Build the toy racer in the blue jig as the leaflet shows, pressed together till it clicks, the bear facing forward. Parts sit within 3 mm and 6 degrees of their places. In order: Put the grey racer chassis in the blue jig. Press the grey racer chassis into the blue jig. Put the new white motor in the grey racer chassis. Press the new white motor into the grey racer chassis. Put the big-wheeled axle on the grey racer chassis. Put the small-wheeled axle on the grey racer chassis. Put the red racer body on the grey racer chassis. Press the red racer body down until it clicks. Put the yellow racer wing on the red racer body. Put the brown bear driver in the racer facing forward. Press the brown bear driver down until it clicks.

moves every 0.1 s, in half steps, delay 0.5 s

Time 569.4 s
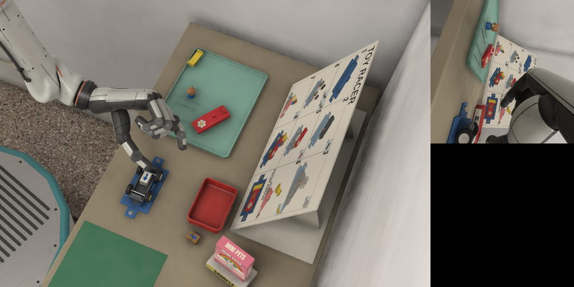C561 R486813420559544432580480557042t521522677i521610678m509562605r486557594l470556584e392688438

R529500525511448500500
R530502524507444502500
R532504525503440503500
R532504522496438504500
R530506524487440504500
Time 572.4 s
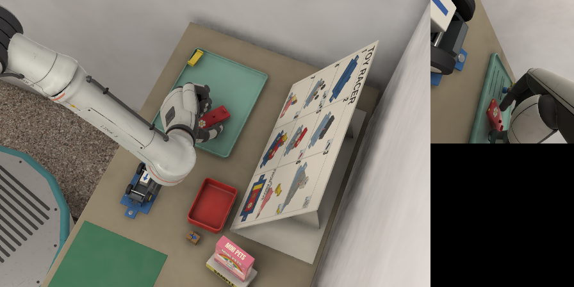C561 R510827449565564541447500585023t521535676i522598678m509561605r486557593l470556584e414713415

Ri500489500
Rt500505500i500494500
Rt500501499
Rt501506498i501494498m500500499r500500499l500500499
Rt501510498i501489497m500500495r500500496l500500496
Rt501513497i502487496l501500496
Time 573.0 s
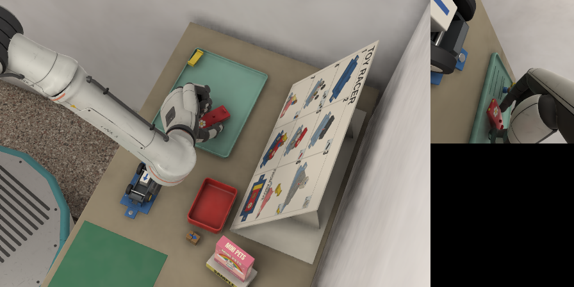C561 R511827449565564541447500585017t521539677i522593679m509561606r486557594l470556584e414713415

R497496500t501513497m500500495r500500496l501501496
R494478497t501513497m500500495r500500496l501501496
R490460490500496500500i501488497r500500496
R475450471500488500500m500500496r500501496l500501497
R459452451500480500500m500500496r499501496l500501497
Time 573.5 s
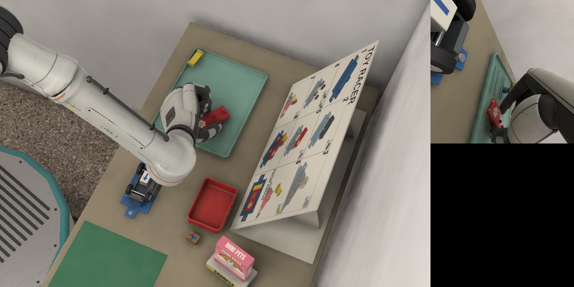C561 R511827449565564541447500585015t521540677i522590678m509562602r486557590l470556581e414713415

R447458432500474500500
R437468422500470500500t501513497m500500496r499501496l500501497
R433478414500466500500
R433484414499466501500m500501497r500502498l500501498
R432492413500466503500
